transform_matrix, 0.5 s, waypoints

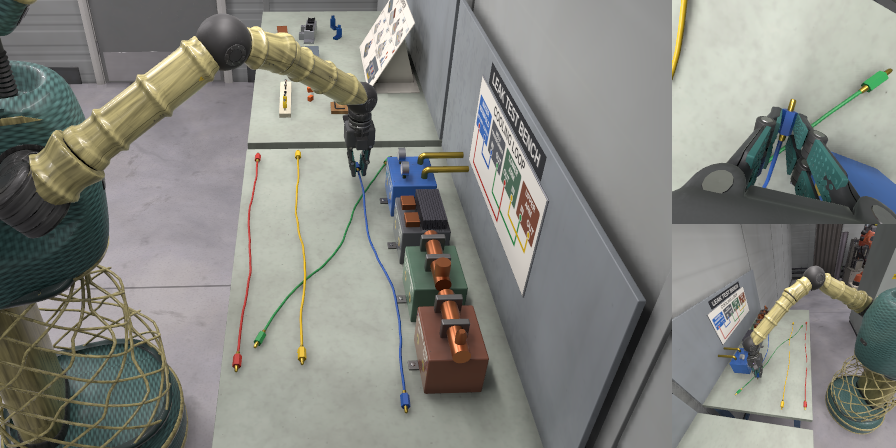R 892 40 910, 2 9 -100, 99 -15 1, 17. Base. Camera 336 -1465 1938, 25 75 -61, 95 -30 1
matrix: 0.152 0.988 0.022 0.892 0.984 -0.153 0.089 0.040 0.091 0.008 -0.996 0.910; gripper: 0.017
base: 0.000 0.000 0.000

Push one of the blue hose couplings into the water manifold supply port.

matrix: 0.325 0.945 0.027 0.855 0.941 -0.326 0.085 -0.066 0.089 -0.002 -0.996 0.916; gripper: 0.000
